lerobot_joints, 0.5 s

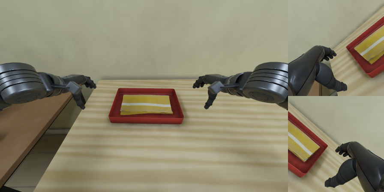R joints 109 67 -81 123 60 -67 54, 534 -242 187, 29 4 -96, 95 13 30, 90, tips 15 -6 124, 22 99 125, 4 99 125, -13 99 122, -28 99 105. L joints 109 66 -82 123 60 -68 56, 531 233 187, 29 -4 -96, -95 13 -30, 89, tips 15 5 124, 21 -99 125, 4 -99 125, -13 -99 122, -28 -99 105. Torso joints 179. Base. Head 0 29. Camera 170 0 472, 78 0 -62, 0 -100 0
{"right_j1.pos": 108.6, "right_j2.pos": 66.7, "right_j3.pos": -81.3, "right_j4.pos": 122.7, "right_j5.pos": 59.9, "right_j6.pos": -67.1, "right_j7.pos": 54.0, "right_grip.pos": 93, "right_thumb_x.pos": 14.8, "right_thumb_y.pos": -5.8, "right_thumb_z.pos": 124.2, "right_index_x.pos": 21.5, "right_index_y.pos": 98.9, "right_index_z.pos": 125.5, "right_middle_x.pos": 4.1, "right_middle_y.pos": 98.8, "right_middle_z.pos": 125.2, "right_ring_x.pos": -12.9, "right_ring_y.pos": 99.1, "right_ring_z.pos": 122.1, "right_little_x.pos": -27.9, "right_little_y.pos": 99.2, "right_little_z.pos": 105.1, "left_j1.pos": 109.3, "left_j2.pos": 65.8, "left_j3.pos": -82.0, "left_j4.pos": 123.4, "left_j5.pos": 59.6, "left_j6.pos": -67.6, "left_j7.pos": 55.8, "left_grip.pos": 93, "left_thumb_x.pos": 14.7, "left_thumb_y.pos": 5.3, "left_thumb_z.pos": 124.0, "left_index_x.pos": 21.0, "left_index_y.pos": -99.4, "left_index_z.pos": 125.3, "left_middle_x.pos": 4.2, "left_middle_y.pos": -98.9, "left_middle_z.pos": 125.4, "left_ring_x.pos": -12.6, "left_ring_y.pos": -99.4, "left_ring_z.pos": 122.0, "left_little_x.pos": -27.8, "left_little_y.pos": -99.3, "left_little_z.pos": 105.0, "t1.pos": 178.7, "forward.pos": 0.0, "left.pos": 0.0, "turn_left.pos": 0.0, "pan.pos": -0.1, "tilt.pos": 28.7}

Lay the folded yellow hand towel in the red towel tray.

{"done": true}
